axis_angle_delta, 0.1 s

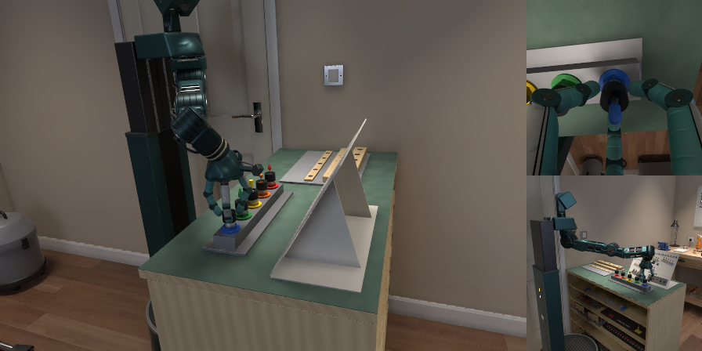R 460 -436 950, 0 0 -100, -53 -85 0, 41, tips 0 -29 153, 25 14 153, -25 14 152. Base. Camera 905 -1141 1332, -41 85 -33, 91 42 -7

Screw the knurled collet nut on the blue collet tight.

position: 0.0 0.0 0.0; rotation: -0.09 0.13 -0.99 0.3; gripper: 4.1; thumb: 0.0 0.0 -0.1; index: 0.0 0.0 0.0; middle: 0.1 0.0 0.0
base: 0.0 0.0 0.0
